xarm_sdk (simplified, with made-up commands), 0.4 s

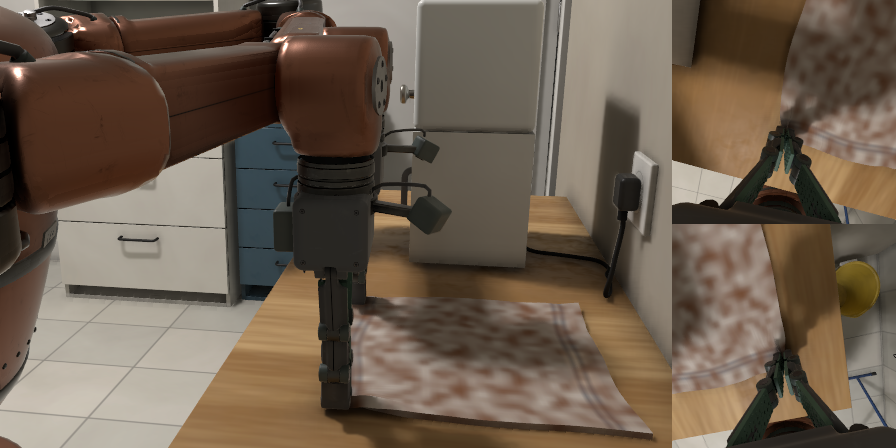R 598 -98 743, 0 0 -100, 4 -100 0, 3. L 584 139 745, 0 0 -100, 4 -100 0, 3. Camera 687 -682 1064, -15 95 -28, 99 15 0
right.set_servo_cartesian([597.6, -98.1, 742.9, -179.9, -0.2, 2.5])
right.set_gripper_position(20)
left.set_servo_cartesian([583.7, 139.4, 744.9, -180.0, 0.1, 2.5])
left.set_gripper_position(17)

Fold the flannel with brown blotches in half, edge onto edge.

right.set_servo_cartesian([597.6, -97.7, 756.6, -179.8, -0.1, 2.6])
right.set_gripper_position(0)
left.set_servo_cartesian([584.1, 139.4, 758.4, -179.9, 0.1, 2.5])
left.set_gripper_position(2)
